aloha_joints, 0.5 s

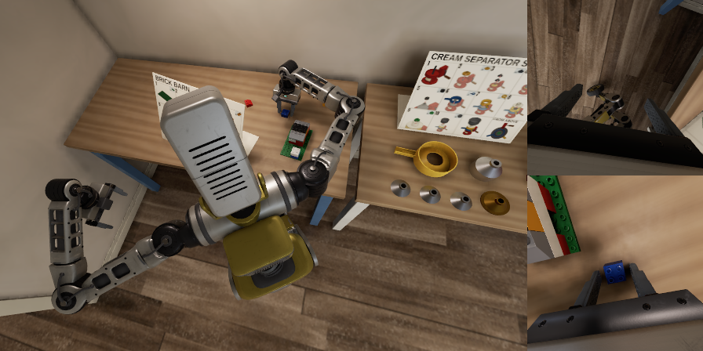R joints 81 56 -80 83 -86 95 -109, 473 -321 21, -12 12 -98, 70 72 0, 51. L joints 112 101 -83 123 -78 116 -99, 256 430 152, 0 0 -100, 83 -55 0, 110. Torso joints 250. Base. Camera -168 -44 907, 40 -6 -92, -37 -92 -10
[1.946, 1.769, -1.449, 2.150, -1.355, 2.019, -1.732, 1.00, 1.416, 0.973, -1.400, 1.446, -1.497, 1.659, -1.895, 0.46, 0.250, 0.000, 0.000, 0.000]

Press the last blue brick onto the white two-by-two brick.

[1.947, 1.770, -1.448, 2.150, -1.355, 2.020, -1.733, 1.00, 1.440, 0.976, -1.387, 1.452, -1.486, 1.691, -1.886, 0.00, 0.250, 0.000, 0.000, 0.000]
